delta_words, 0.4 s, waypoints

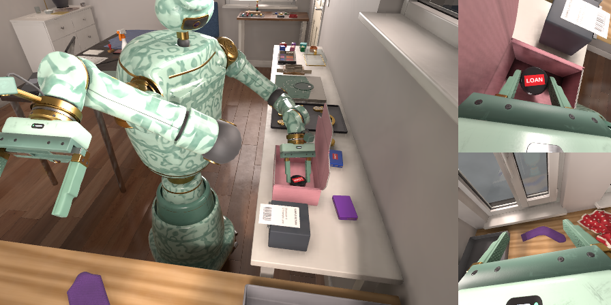R -287 282 272, -11 50 -86, -99 -2 12, 110. L 226 652 728, 1 77 -64, -100 0 -1, 55. Base. Camera 713, -1 59 81, 100 1 0

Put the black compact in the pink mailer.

R left 1 up 1 away 1 tipaway 0 L down 34 tipaway 0 close 6 B500500500
